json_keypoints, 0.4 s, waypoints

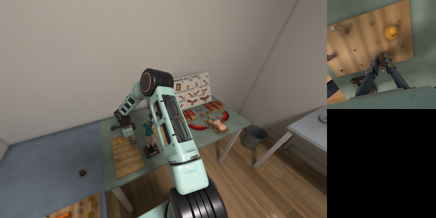R 556 97 31, 1 -1 -100, 100 0 1, 18. Base. Camera -3 100 765, 70 -32 -64, -41 -91 0
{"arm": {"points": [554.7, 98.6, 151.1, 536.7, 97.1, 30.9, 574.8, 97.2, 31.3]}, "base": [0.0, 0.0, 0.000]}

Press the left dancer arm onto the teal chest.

{"arm": {"points": [554.5, 97.7, 183.3, 545.3, 96.3, 63.3, 565.7, 96.3, 63.4]}}
